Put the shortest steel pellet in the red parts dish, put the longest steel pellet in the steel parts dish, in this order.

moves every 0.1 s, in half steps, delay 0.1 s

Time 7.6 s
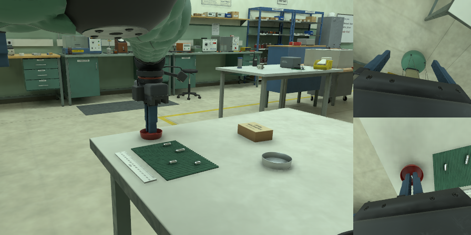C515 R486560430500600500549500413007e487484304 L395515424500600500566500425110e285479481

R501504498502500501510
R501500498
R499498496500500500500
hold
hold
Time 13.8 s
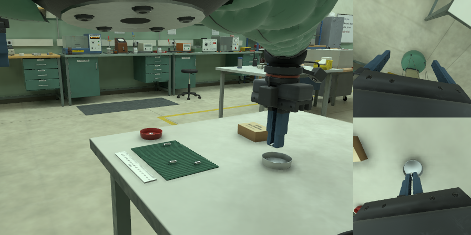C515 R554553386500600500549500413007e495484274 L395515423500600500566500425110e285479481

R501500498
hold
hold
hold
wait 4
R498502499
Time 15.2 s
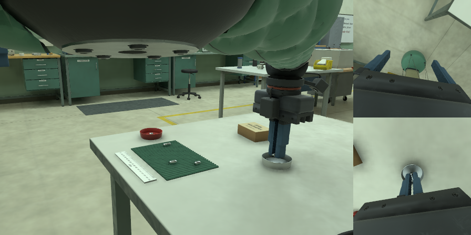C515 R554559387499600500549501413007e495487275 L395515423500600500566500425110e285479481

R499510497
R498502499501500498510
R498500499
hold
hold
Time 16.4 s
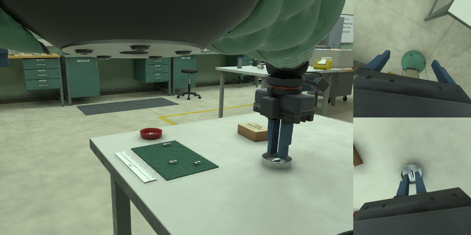C515 R554553386500600501549501413017e495483273 L395515423500600500566500425110e285478481

R476400484500500500535e499462496
R469418477e501470492
R468436477
R471458480
R479474487
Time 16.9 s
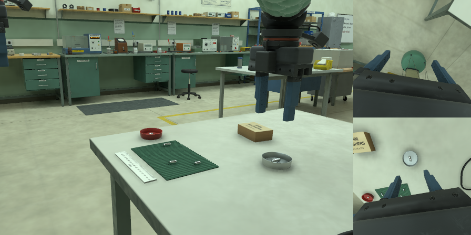C515 R548533382501600501549500413060e495473264 L395515423500600500566500425110e284478481

R488488492
hold
hold
hold
R498496499
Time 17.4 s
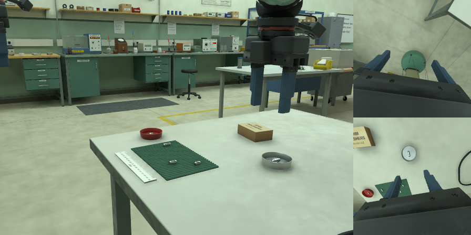C515 R546531381500600501549500413060e495473263 L395515423500600500566500425110e285478481

hold
hold
hold
hold
hold
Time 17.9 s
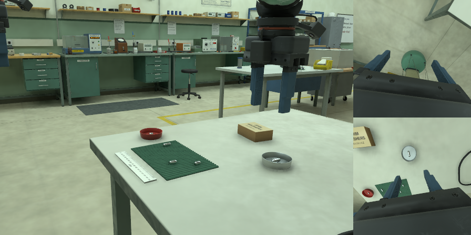C515 R546531381500600501549500413060e495473263 L395515423500600500566500425110e285478481

done
